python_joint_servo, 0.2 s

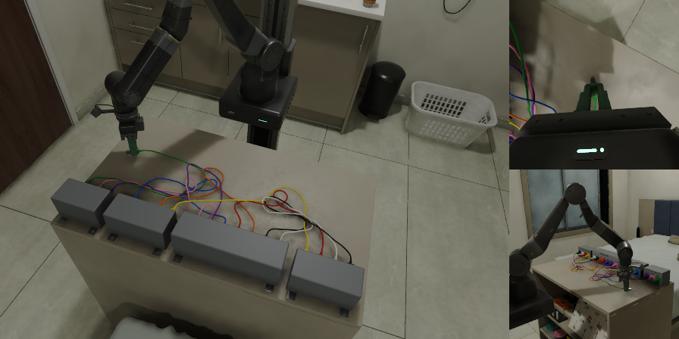R joints 29 49 82 14 44 22, 524 -285 881, 16 9 -98, -85 -50 -19, 12. Torso joints 487. Base. Camera 1232 287 1739, -66 -15 -74, -30 95 7
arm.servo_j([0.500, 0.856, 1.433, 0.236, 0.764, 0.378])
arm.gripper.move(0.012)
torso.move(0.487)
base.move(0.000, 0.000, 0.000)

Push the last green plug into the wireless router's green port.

arm.servo_j([0.610, 0.839, 1.458, 0.485, 0.756, 0.091])
arm.gripper.move(0.000)
